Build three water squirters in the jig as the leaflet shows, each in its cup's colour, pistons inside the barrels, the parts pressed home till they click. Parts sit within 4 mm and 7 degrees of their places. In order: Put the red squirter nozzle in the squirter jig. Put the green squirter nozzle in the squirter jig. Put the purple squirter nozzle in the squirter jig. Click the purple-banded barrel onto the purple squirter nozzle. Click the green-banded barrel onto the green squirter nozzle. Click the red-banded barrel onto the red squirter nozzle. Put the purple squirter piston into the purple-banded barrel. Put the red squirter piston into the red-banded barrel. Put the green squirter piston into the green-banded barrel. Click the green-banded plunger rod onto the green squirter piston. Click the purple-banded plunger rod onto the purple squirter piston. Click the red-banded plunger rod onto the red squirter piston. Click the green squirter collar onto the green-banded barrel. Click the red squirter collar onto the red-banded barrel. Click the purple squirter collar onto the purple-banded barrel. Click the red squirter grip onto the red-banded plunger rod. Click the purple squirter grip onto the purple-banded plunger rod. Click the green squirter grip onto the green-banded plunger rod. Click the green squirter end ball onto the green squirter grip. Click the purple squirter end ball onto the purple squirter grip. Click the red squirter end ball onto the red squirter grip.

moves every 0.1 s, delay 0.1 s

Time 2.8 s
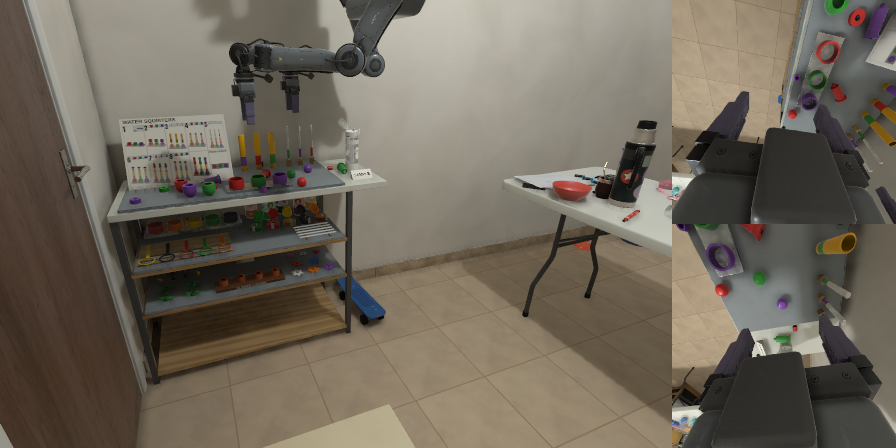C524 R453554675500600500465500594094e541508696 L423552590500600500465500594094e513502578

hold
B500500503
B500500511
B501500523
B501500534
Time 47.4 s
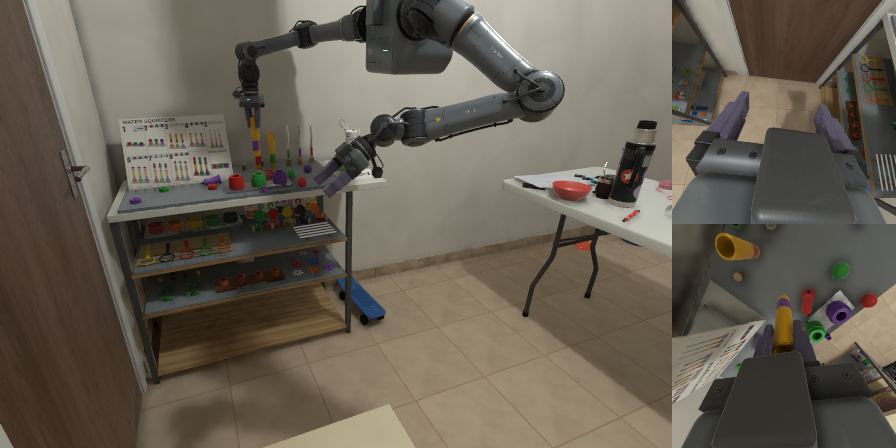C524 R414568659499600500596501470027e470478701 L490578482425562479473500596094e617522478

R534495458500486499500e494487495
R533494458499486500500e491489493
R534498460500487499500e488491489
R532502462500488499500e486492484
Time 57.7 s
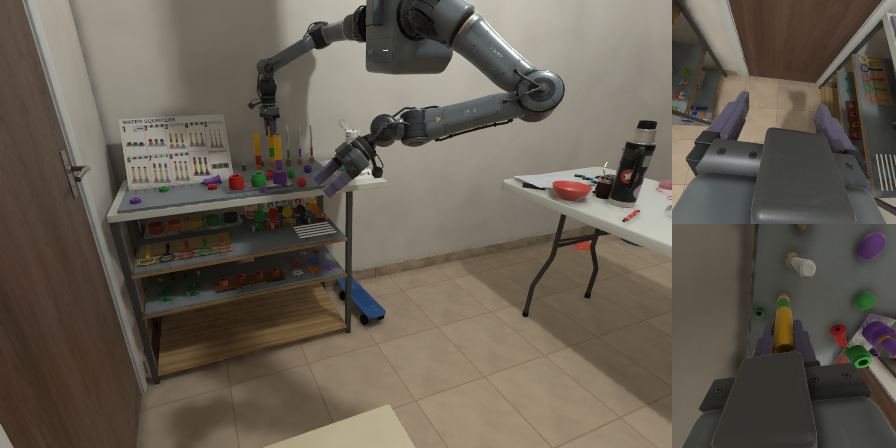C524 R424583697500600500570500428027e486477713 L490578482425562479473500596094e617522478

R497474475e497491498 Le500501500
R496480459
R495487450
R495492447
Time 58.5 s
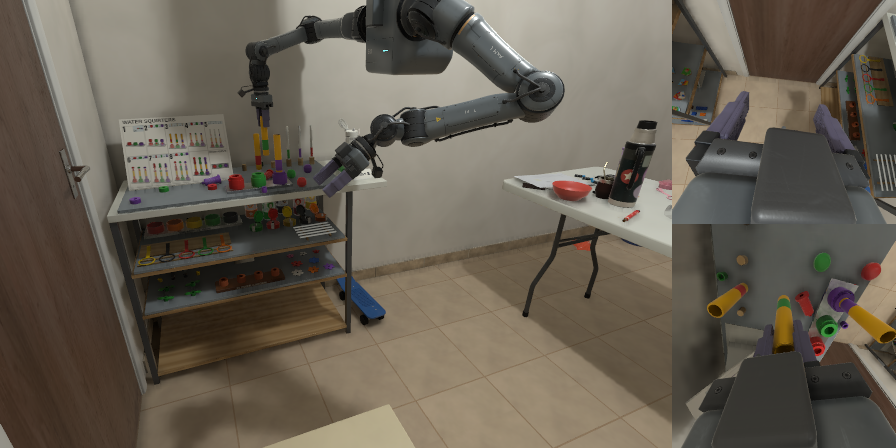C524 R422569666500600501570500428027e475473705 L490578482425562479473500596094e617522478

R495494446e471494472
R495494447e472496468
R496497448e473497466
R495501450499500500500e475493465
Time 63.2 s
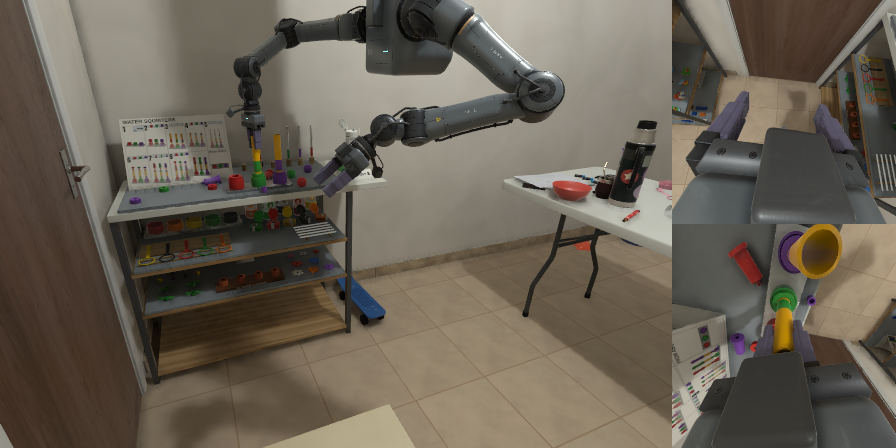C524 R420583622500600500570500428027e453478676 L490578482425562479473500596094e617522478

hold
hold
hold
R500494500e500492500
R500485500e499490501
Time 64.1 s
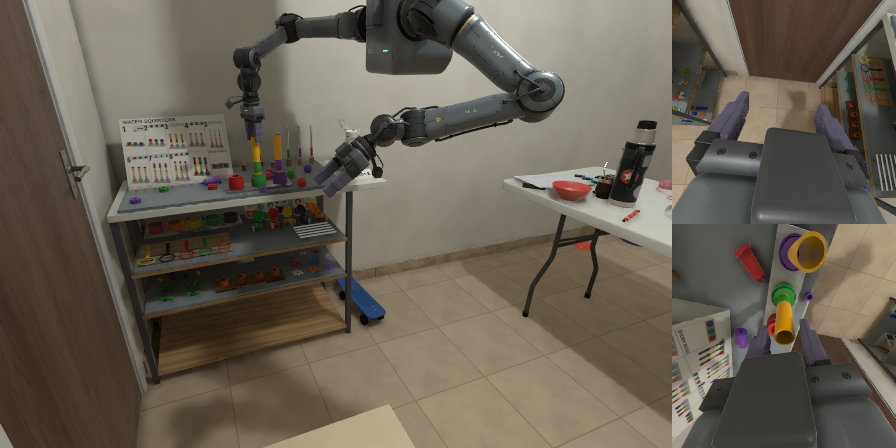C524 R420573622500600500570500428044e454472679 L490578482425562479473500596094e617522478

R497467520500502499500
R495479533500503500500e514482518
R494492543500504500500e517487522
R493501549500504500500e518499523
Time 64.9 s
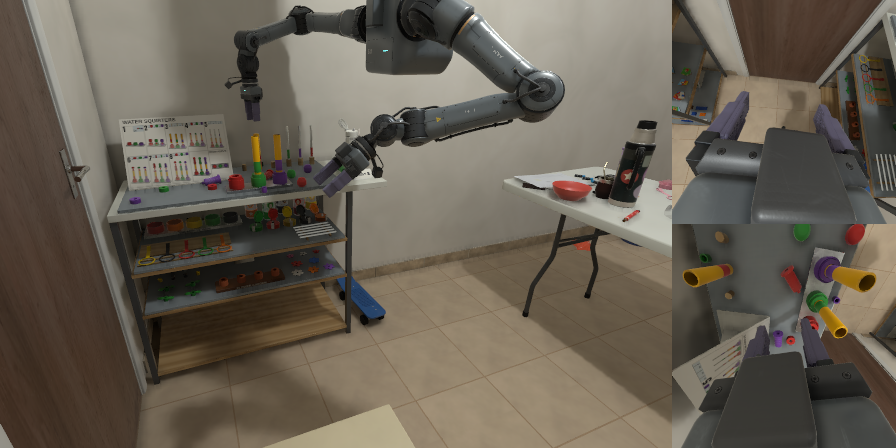C524 R414560653501600500562499422047e466465697 L490578482425562479473500596094e617522478

R493508552500505500500
R493509552501504500500
R493511550501504500500
R493515546500504501500
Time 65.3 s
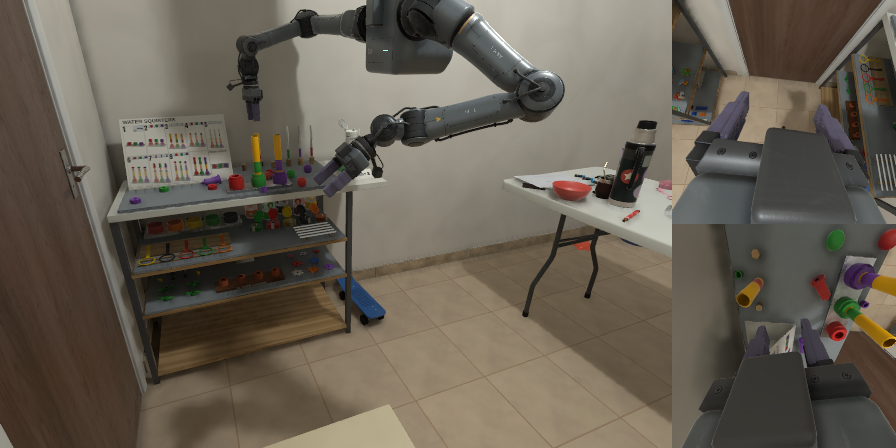C524 R410564676501600500557499418047e472468703 L490578482425562479473500596094e617522478

R495520534500503501500
R498523519
R499520507
R499514502
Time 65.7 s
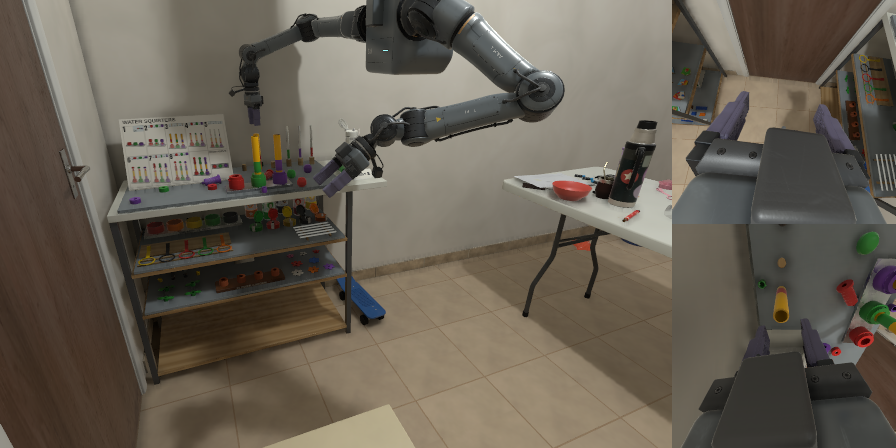C524 R407572691501600500554499416047e473471703 L490578482425562479473500596094e617522478

hold
R500501500
hold
hold
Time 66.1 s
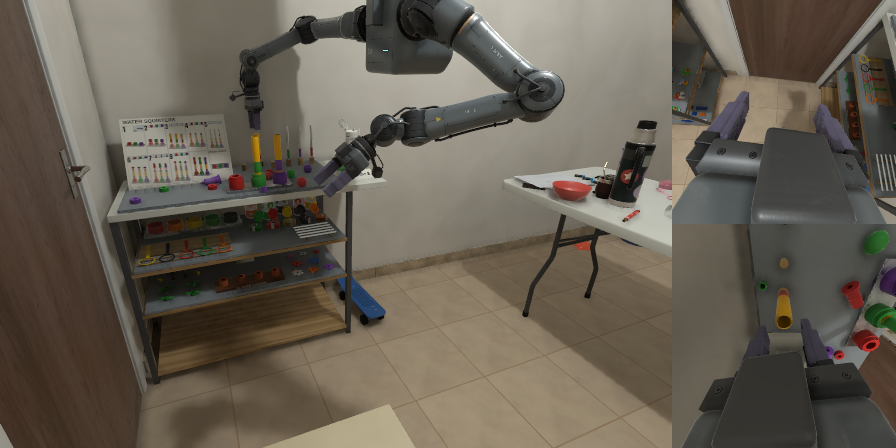C524 R407576691500600500554500416047e472473703 L490578482425562479473500596094e617522478

hold
R500505499
R501510499
R502518499
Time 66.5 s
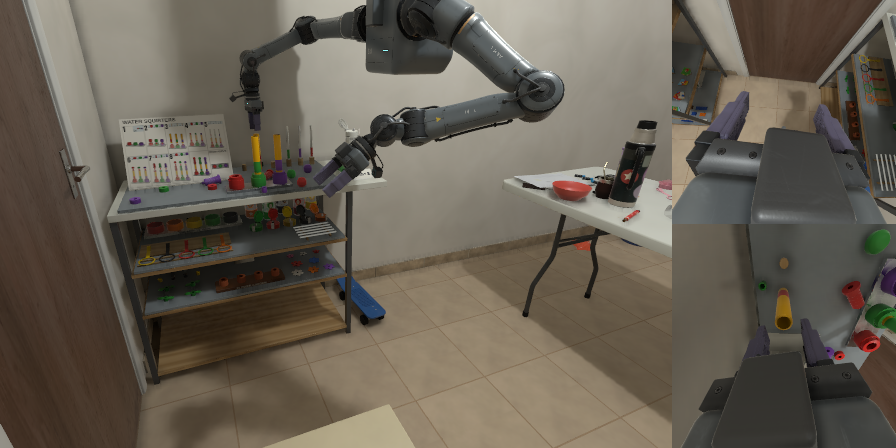C524 R407577691500600500554500416047e472473703 L489578482425562479473500596094e617522478

R501524499
R500527499
R500526500
R500519500
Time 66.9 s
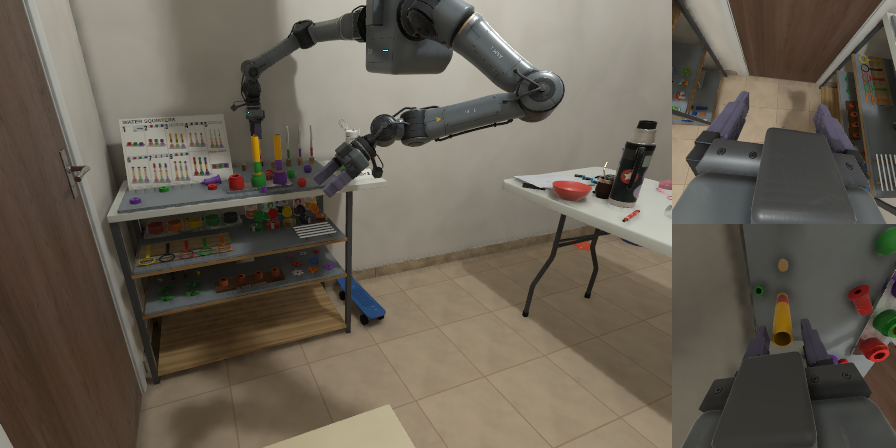C524 R408588691500600500554500416047e469477700 L490578482425562479473500596094e617522478

R500511500500500500460
R500505500500500500460
R500502500500500500460
R500501500
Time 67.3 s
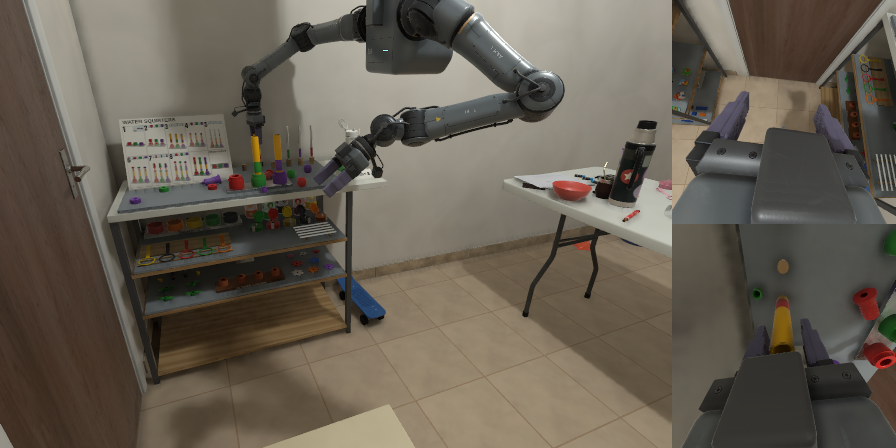C524 R408592691501600500554500416047e468480699 L490578482425562479473500596094e617522478

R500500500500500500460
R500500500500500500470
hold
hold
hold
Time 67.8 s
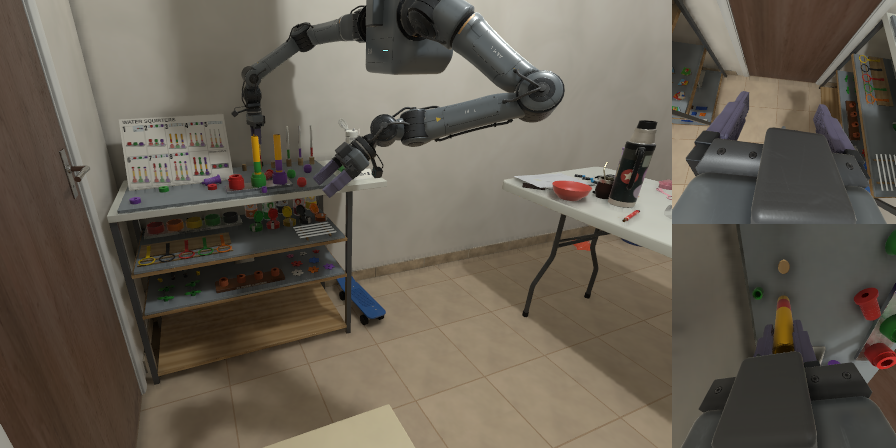C524 R408592691500600500553500415027e468480699 L490578482425562479473500596094e617522478

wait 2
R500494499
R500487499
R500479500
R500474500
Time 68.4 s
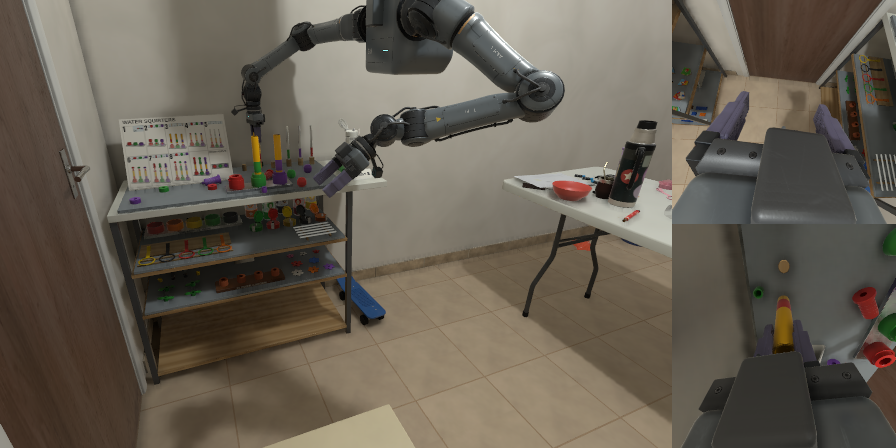C524 R408590691500600501554500416027e469479699 L490578482425562479473500596094e617522478

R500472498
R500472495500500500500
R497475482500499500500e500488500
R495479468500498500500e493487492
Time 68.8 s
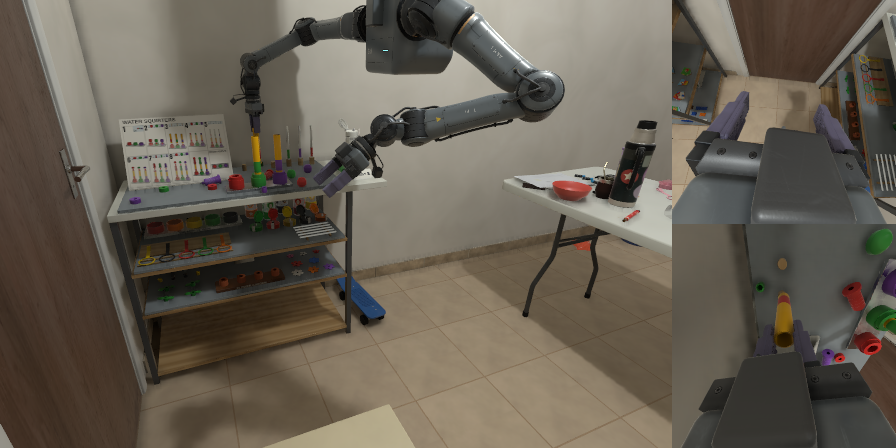C524 R408578690500600500554500416027e472474703 L490578482425562479473500596094e617522478

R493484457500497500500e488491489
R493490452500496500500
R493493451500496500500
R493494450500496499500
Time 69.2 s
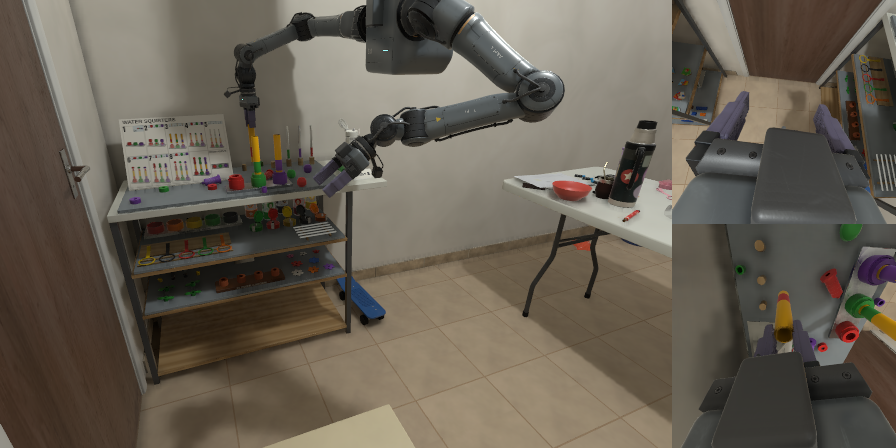C524 R406570672500600500557500418026e467470698 L490578482425562479473500596094e617522478

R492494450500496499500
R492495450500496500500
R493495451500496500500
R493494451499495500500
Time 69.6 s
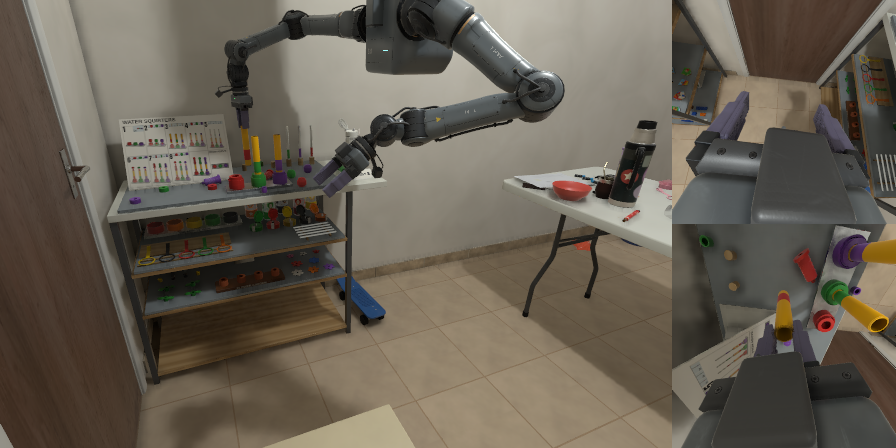C524 R403568650500600500562500422026e459469687 L489578482425562479473500596094e617522478

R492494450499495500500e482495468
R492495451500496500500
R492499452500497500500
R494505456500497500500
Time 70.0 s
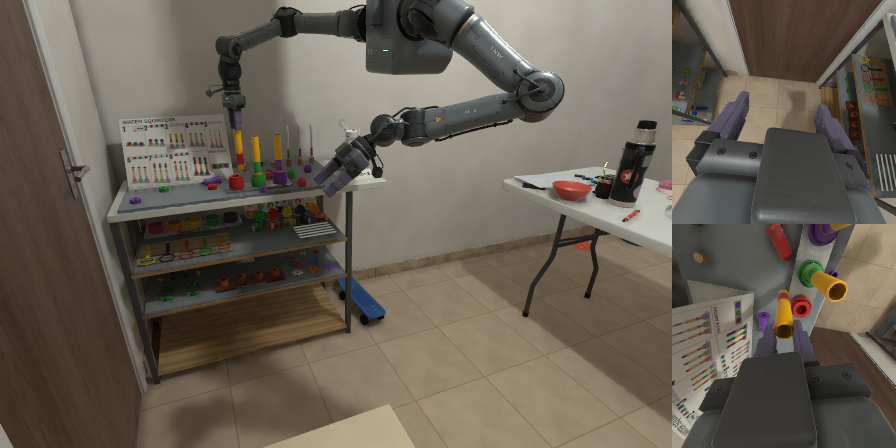C524 R401565628500600500568500426026e451468673 L490578482425562479473500596094e617522478

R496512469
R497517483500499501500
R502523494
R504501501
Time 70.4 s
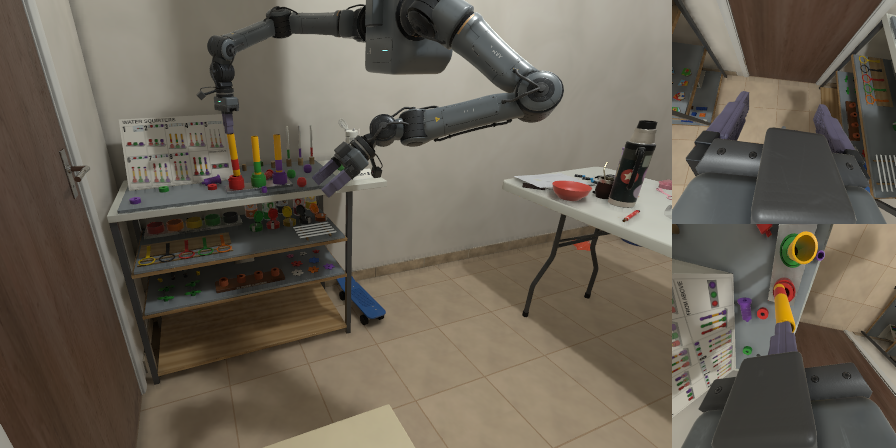C524 R397566613499600500570500428000e447469660 L489578482425562479473500596094e617522478

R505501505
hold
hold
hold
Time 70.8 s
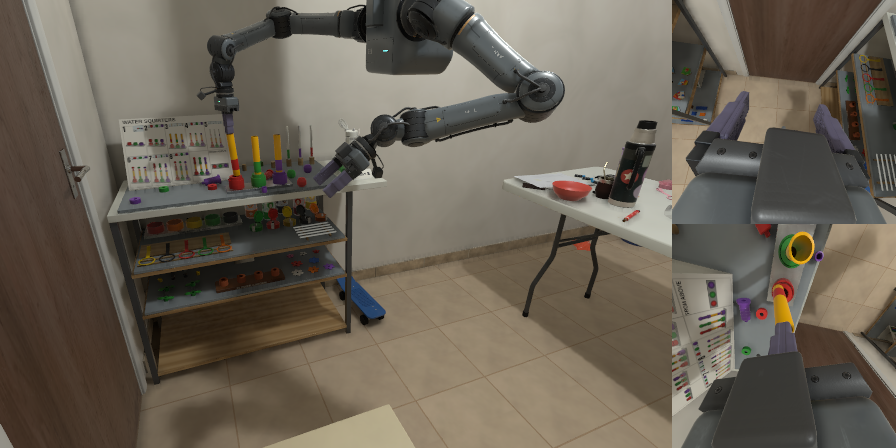C524 R398566613500600500570500429000e447469660 L489578482425562479473500596094e617522478

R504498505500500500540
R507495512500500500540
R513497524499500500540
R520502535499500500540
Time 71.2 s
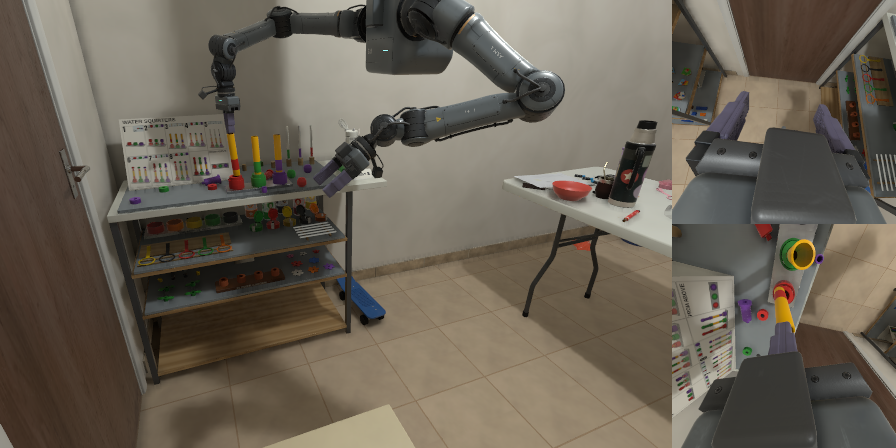C524 R399566614500600500570500429000e448469663 L490578482425562479473500596094e617522478

R525507542500500500540
R526510544500500500540
R527511545500500500527
R528511545
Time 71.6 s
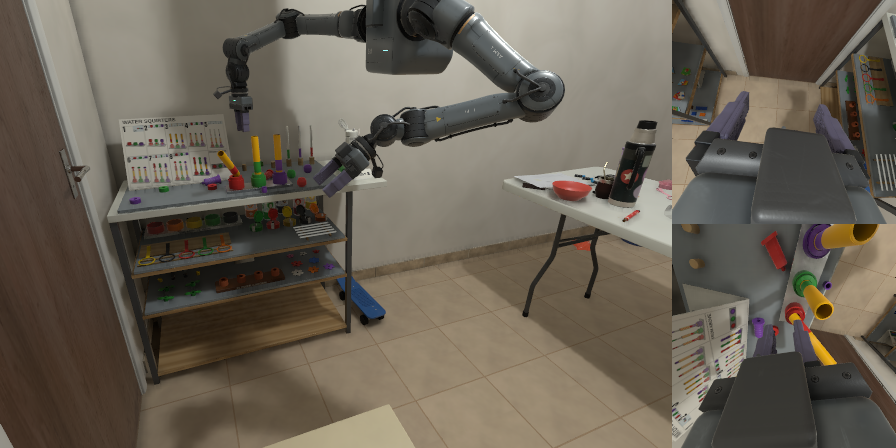C524 R409568633500600500570500429035e456469682 L490578482425562479473500596094e617522478

R527511544
R527512544e531502534
R527512544
R526512544
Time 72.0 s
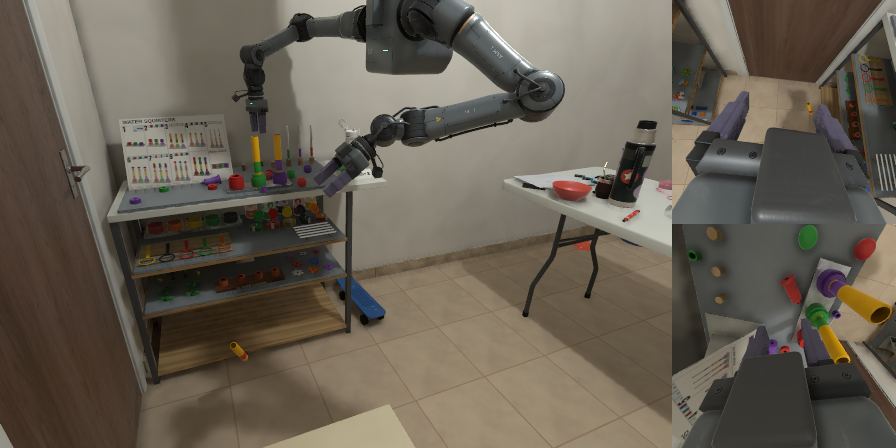C524 R421573653500600500570500429048e468471699 L490578482425562479473500596094e617522478

R525514542
R522515536
R515514524
R507512512
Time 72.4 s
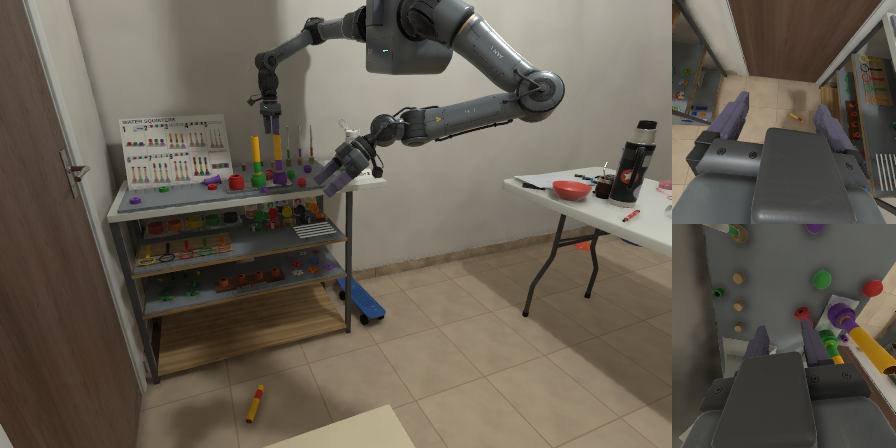C524 R430578670500600500570500429048e482474711 L490578482425562479473500596094e617522478

R502507505
hold
hold
hold
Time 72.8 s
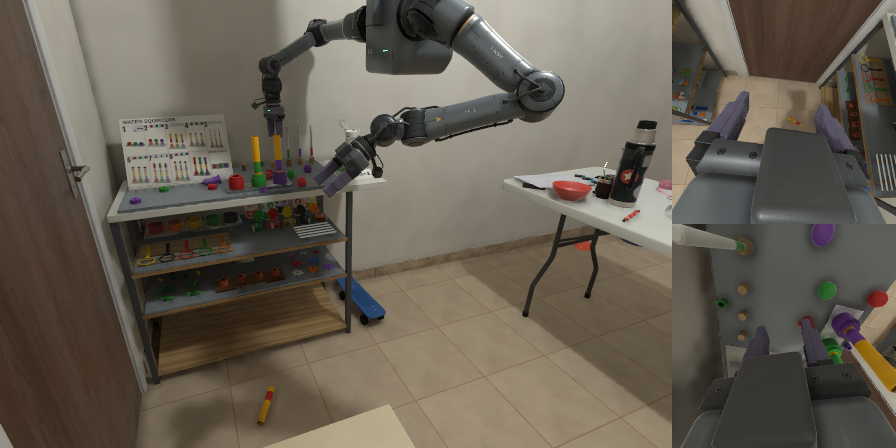C524 R433582675500600500570500429048e484475712 L490578482425562479473500596094e617522478

hold
hold
hold
hold
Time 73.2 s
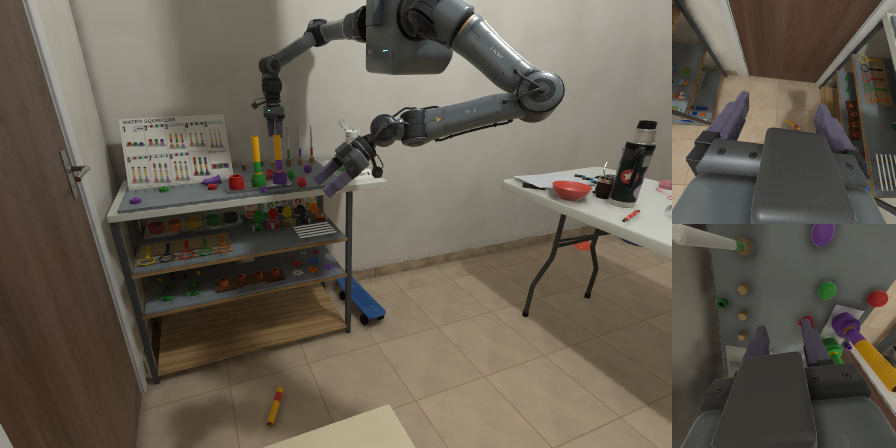C524 R433582675500600500570500429048e484475712 L490578482425562479473500596094e617522478

hold
hold
hold
hold
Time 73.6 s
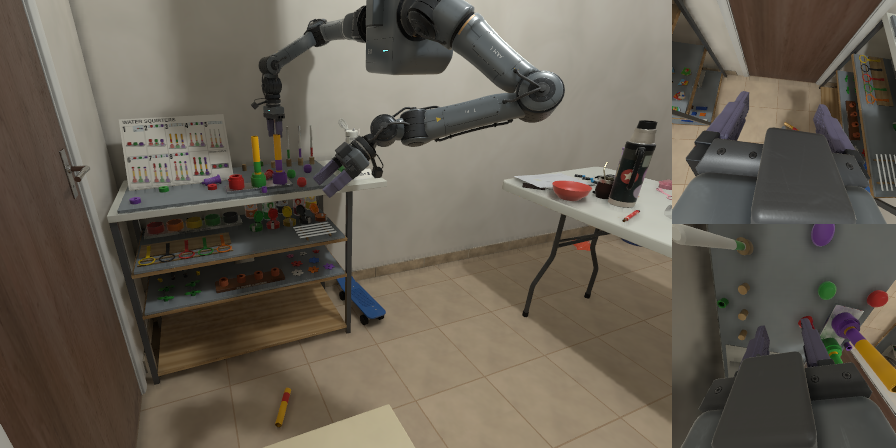C524 R433582675500600500570500429048e484475712 L490578482425562479473500596094e617522478

hold
hold
hold
hold
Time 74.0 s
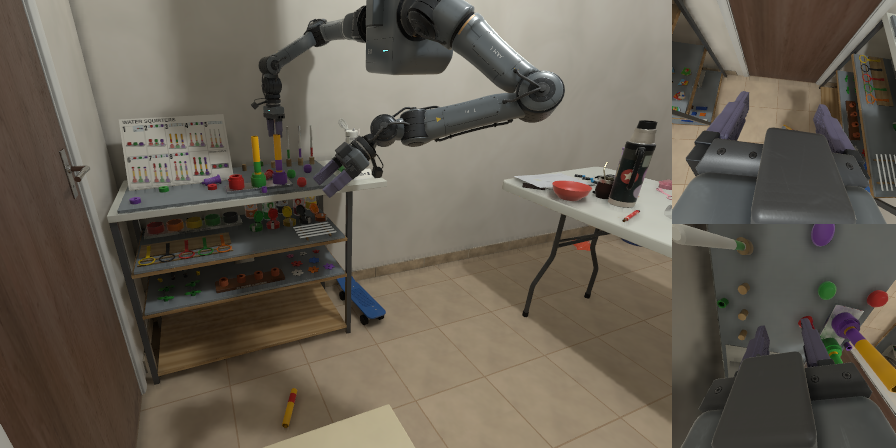C524 R433582675500600500570500429048e484475712 L490578482425562479473500596094e617522478

hold
hold
hold
hold
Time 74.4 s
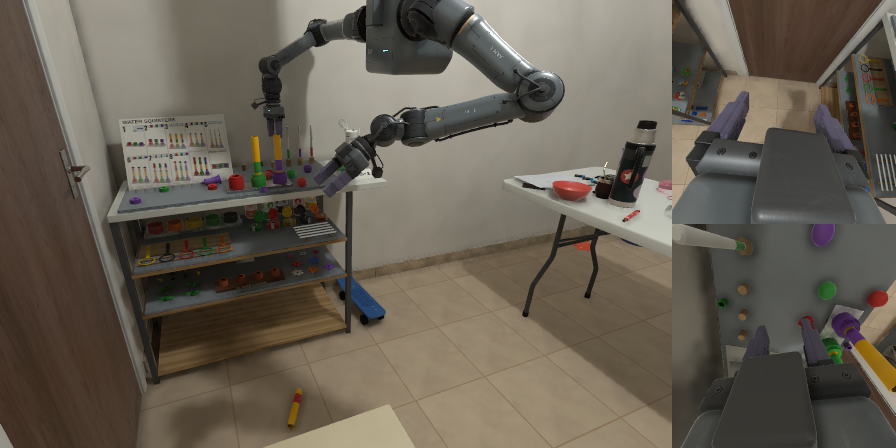C524 R433582675500600500570500429048e484475712 L490578482425562479473500596094e617522478

hold
hold
hold
hold
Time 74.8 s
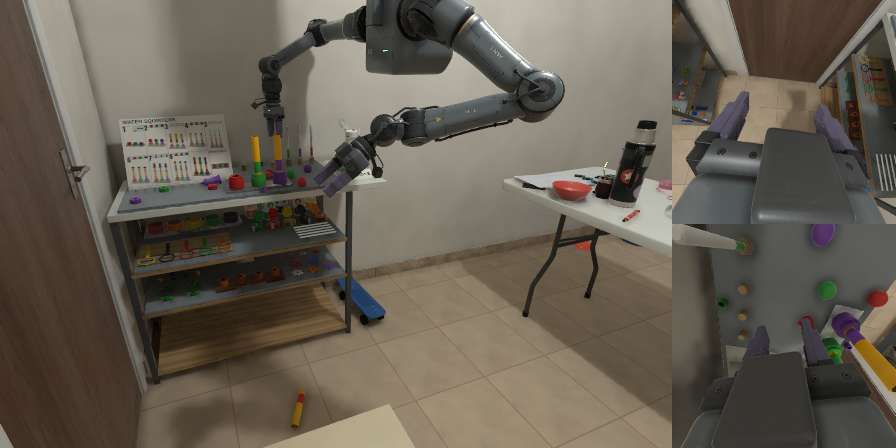C524 R433582675500600500570500429048e484475712 L490578482425562479473500596094e617522478

hold
hold
hold
hold
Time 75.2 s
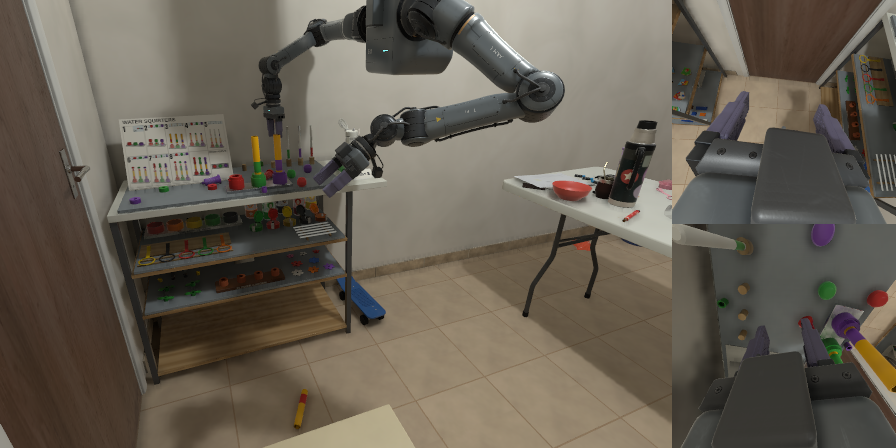C524 R433582675500600500570500429048e484475712 L490578482425562479473500596094e617522478

hold
hold
hold
hold
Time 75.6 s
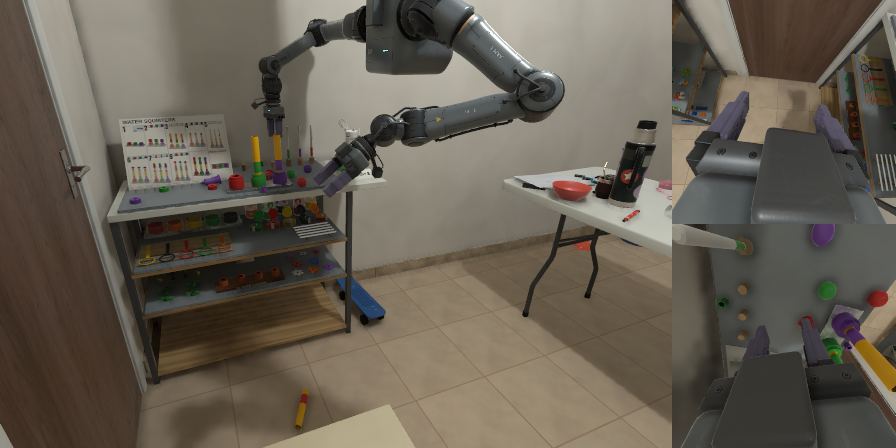C524 R433582675500600500570500429048e484475712 L490578482425562479473500596094e617522478

R507500497
R515500494
R526499490
R537499486
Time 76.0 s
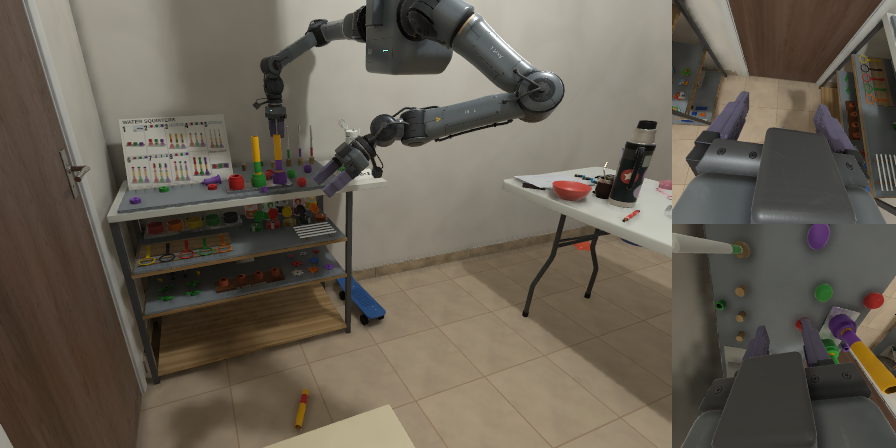C524 R436582674500600500570500429048e486475713 L489578482425562479473500596094e617522478

R544499484
R547499482
R545499482
R540499484
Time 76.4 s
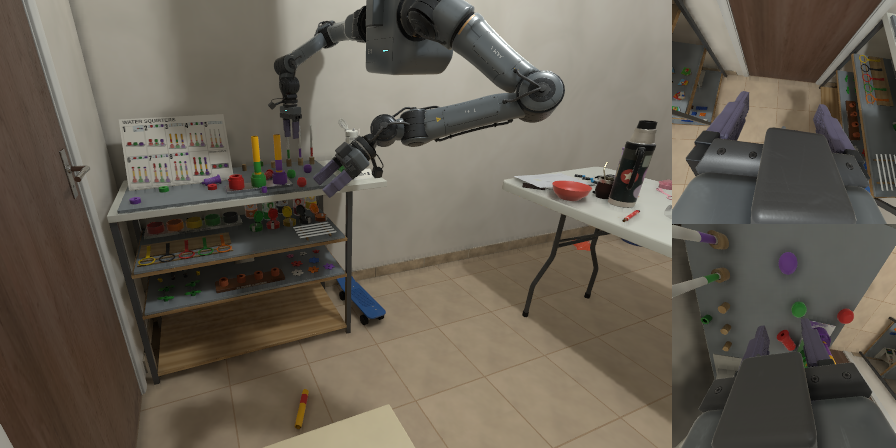C524 R452581669500600500570500429048e495477718 L490578482425562479473500596094e617522478

R530500489
R518500493
R508500497
hold
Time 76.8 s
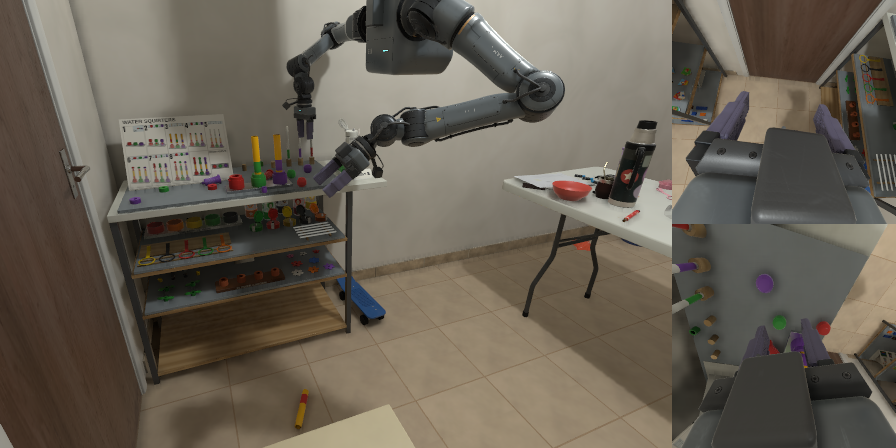C524 R468581663499600500570500429048e500477720 L490578482425562479473500596094e617522478

hold
hold
hold
R500500500500504500500
R500500500500508500500
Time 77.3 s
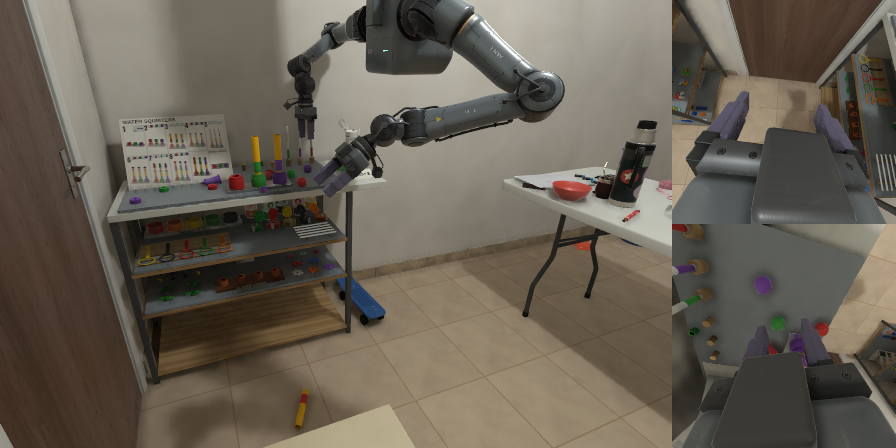C524 R469581663500600500569500428048e500477720 L490578482425562479473500596094e617522478

R500500500500514500500
R500500500500520499500
R500500500500525499500
R500500500500528500500
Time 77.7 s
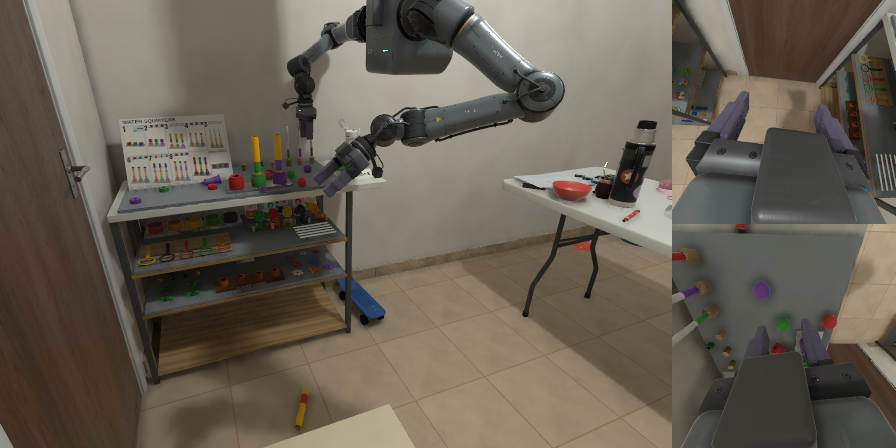C524 R469581663501600500549500413048e500477720 L490578482425562479473500596094e617522478

R500500500500527500500
R500500500500523500500
R500500500500516500500
R500500500500510500500
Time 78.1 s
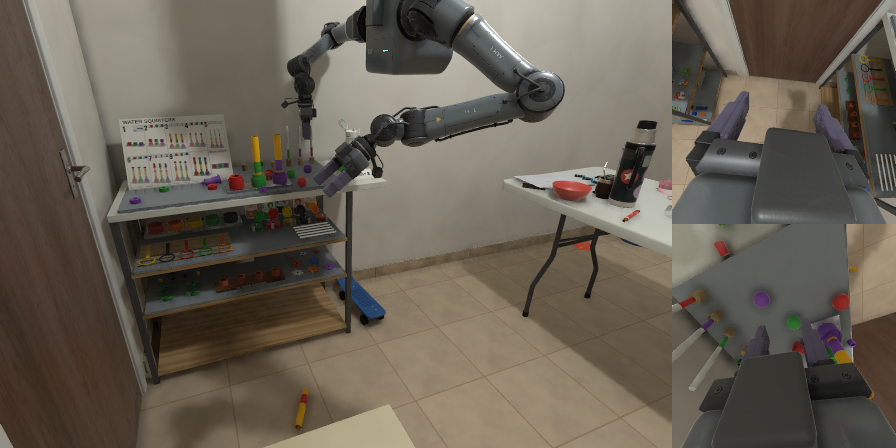C524 R469581663500600500513500401048e500477720 L490578482425562479473500596094e617522478

hold
hold
hold
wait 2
R500495500
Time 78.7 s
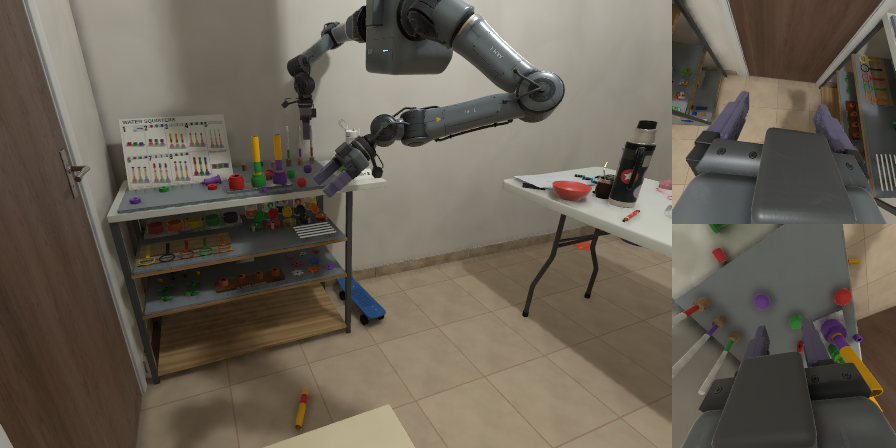C524 R469581663500600500507500400048e500477720 L490578482425562479473500596094e617522478

R500489500
R500479500
R500470500
R500467500
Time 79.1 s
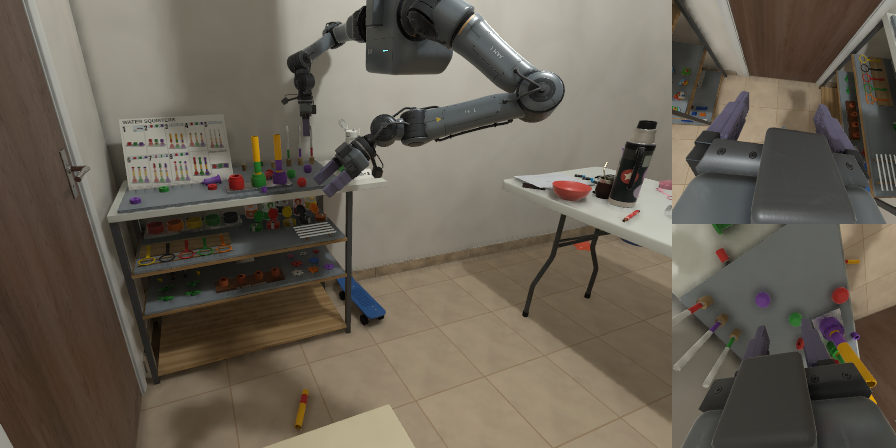C524 R469576663500600500508499400048e502477721 L490578482425562479473500596094e617522478

R500469500
R500477500
R500486500
R500494500
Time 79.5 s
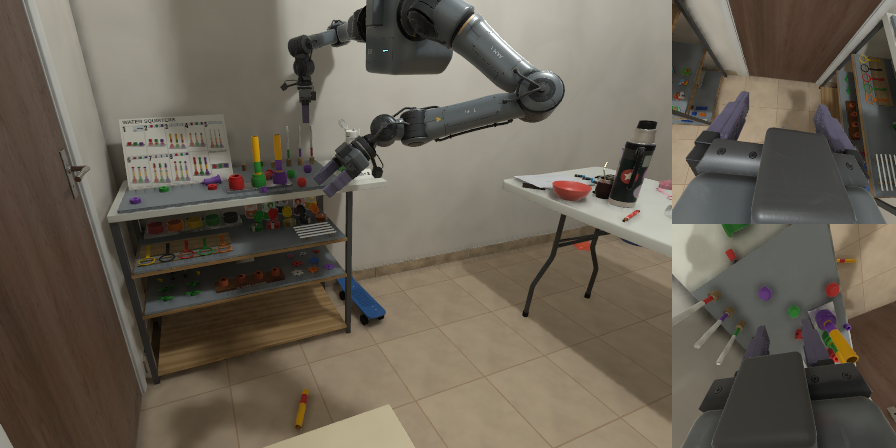C524 R469563663500600500507500400048e506476722 L490578482425562479473500596094e617522478

hold
hold
R501500500 B500500501
B500501506
B501501513
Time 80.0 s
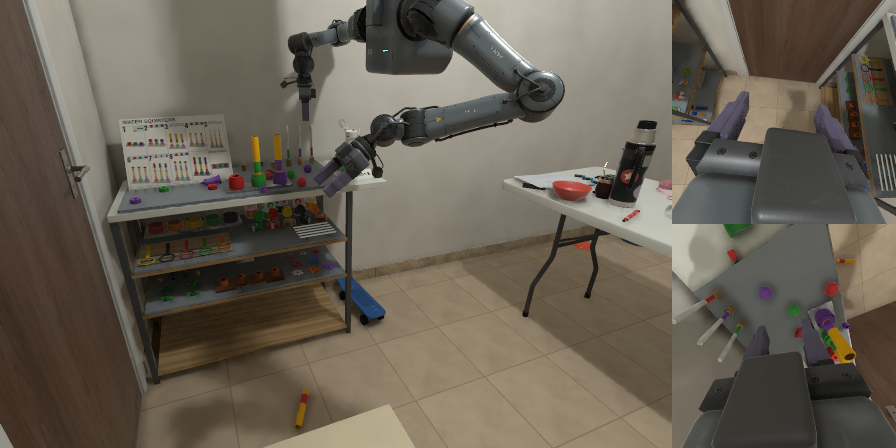C524 R469561663500600500508500400048e506476722 L490578482425562479473500596094e617522478

B502502520
B502503526
B501503532
R500500500 B500504538
